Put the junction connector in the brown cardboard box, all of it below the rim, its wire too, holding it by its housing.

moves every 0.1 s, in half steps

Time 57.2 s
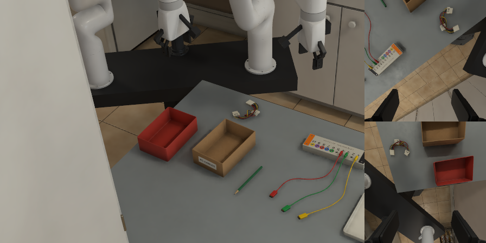C540 R466760649502600500431501428089e387704721 L571772633499600499471501596089e531703732

R500500500500500500496
R512508503498500498500
R527520507496500498491
R553538515494500495500 L500500500
R572554519491502493492
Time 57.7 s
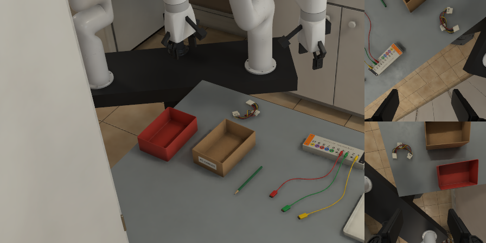C540 R471764650503600498430501428078e388704720 L571772633499600499471501596089e531703732

R586564523489502491500
R596568526487502489492
R598572526487502489500
R600572526487504489491
R598570526487502487500
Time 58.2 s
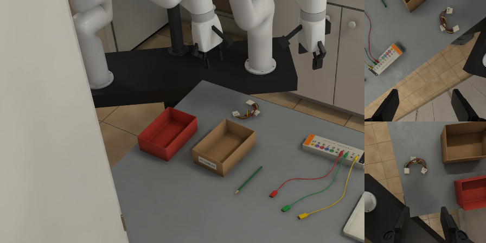C540 R496782657512599488428500430055e396707717 L571772633499600499471501596089e531703732

R598574524487502487492
R593578519487502487500
R587582513487502489491
R570584505487502489500
R557582496487502489500
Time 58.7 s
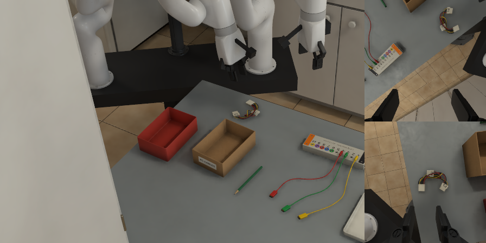C540 R515800660519596479427500431039e409713711 L571772633499600499471501596089e531703732

R537572490491502489500
R523552486493502491500
R511530489
R504514496
hold
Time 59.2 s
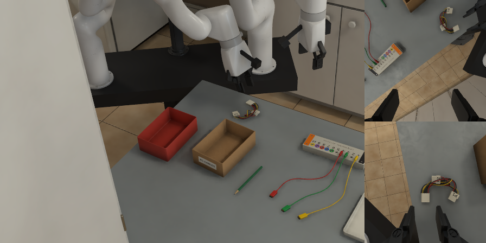C540 R521811659524594474427500432039e415717708 L571772633499600499471501596089e531703732

hold
hold
R505518494
R511536489
R513554487
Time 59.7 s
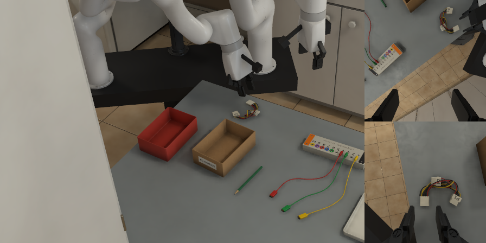C540 R522815657524594474426500432039e417719707 L571772633499600499471501596089e531703732

R515548487
R515540489
R507536489
R503518492
hold
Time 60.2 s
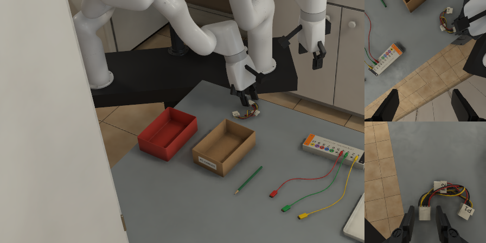C540 R525824655524594474427500432039e422724704 L571772633499600499471501596089e531703732

R500500500
R500500500498500500474
hold
R500500500500500500500
R500500500
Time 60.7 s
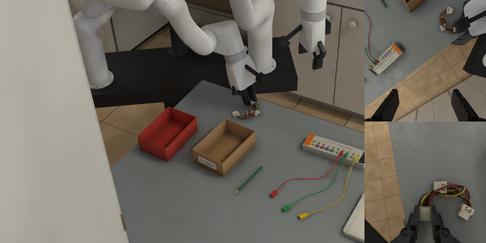C540 R525824655524593474427500432022e422724705 L571772633499600499471501596089e531703732

hold
hold
hold
hold
R500480500
R500460498
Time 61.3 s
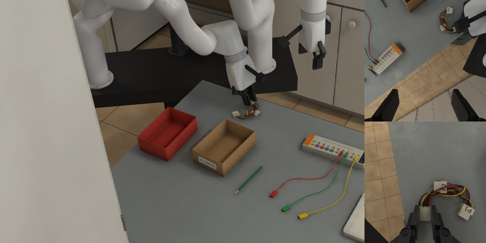C540 R524824655524594474427500432022e422724705 L571772633499600499471501596089e531703732

R499430492
R493420485
R485412468
R481414454
R469434433
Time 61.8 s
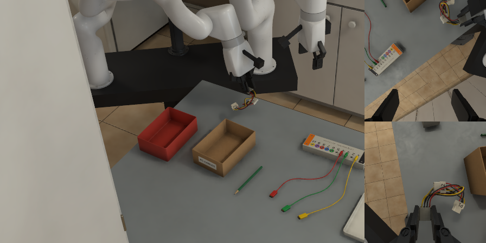C540 R522804649524593473427500432022e415718706 L571772633499600499471501596089e531703732

R462454418500500500500
R457474407
R455488403
R454500399
R454504399
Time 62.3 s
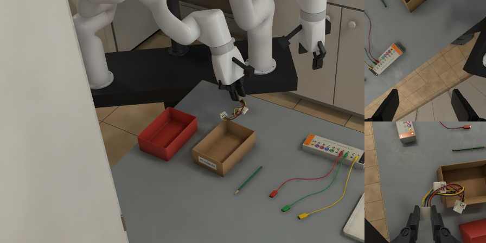C540 R512798627524593473427500432022e411719699 L571772633499600499471501596089e531703732

R454504399498500498500
R454502399
R459504411
R467502426
R477502447
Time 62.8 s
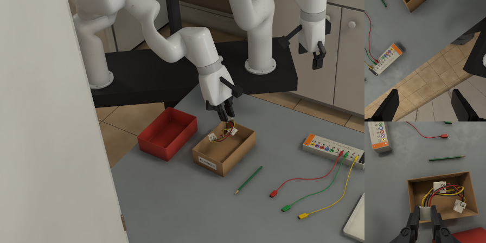C540 R502799604525593473427500432022e409724690 L571772633499600499471501596089e531703732

R484500462
R492502481
hold
R500500500
hold
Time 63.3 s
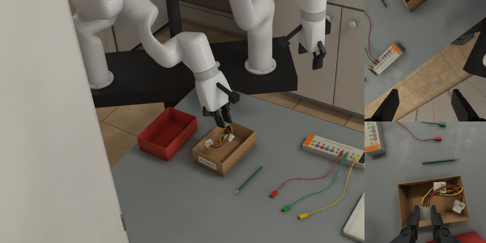C540 R500799599525593473427500432022e409725688 L571772633499600499471501596089e531703732

hold
hold
R498516500
R496536500
R496558500
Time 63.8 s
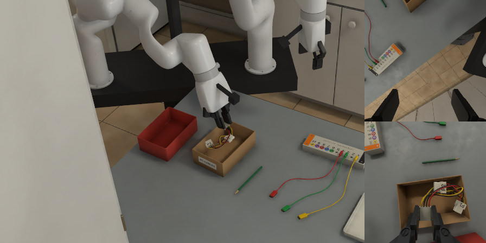C540 R500800599525593473427500432022e409726688 L571772633499600499471501596089e531703732

R498566500
R500568500
R500570502
R500558500
R500544500
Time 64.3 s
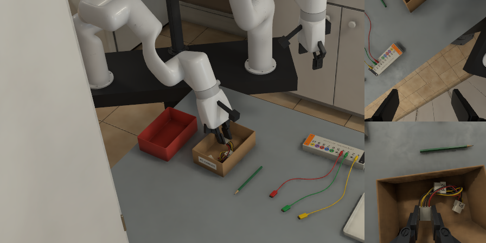C540 R499818599525593473427500432022e412730685 L571772633499600499471501596089e531703732

R502534500
R500528502
R500516500
hold
hold
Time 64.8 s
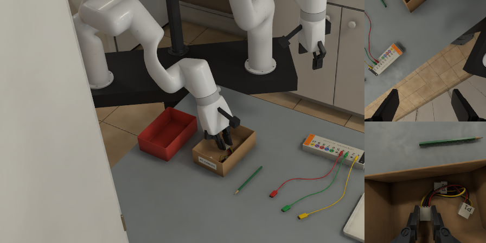C540 R499823599525593473427500432022e413732683 L571772633499600499471501596089e531703732

hold
hold
R500500500500500500512
hold
hold
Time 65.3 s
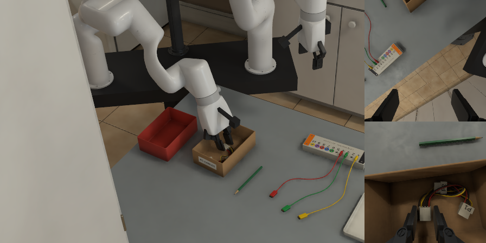C540 R499823599525593473427500432034e413732683 L571772633499600499471501596089e531703732

hold
R500488500
R500470500
R500442500
R500420500
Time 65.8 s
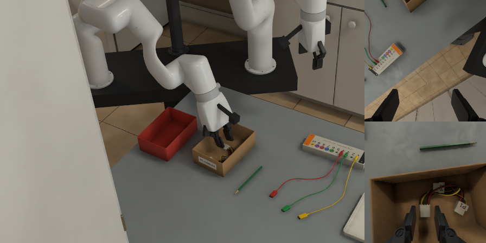C540 R499818599525593473427500432034e412730685 L571772633499600499471501596089e531703732

R498404504500500500521
R493394507
R486400515500500500540
R482410516502500500535
R484428517502500502528
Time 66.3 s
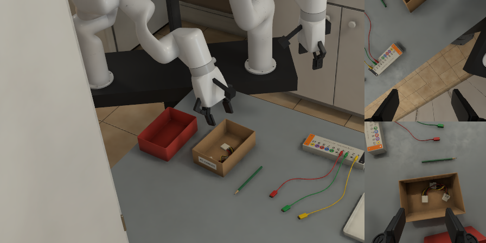C540 R497794602526593472427500432078e406721691 L571772633499600499471501596089e531703732

R491448513
R495470510
R498488504
hold
hold
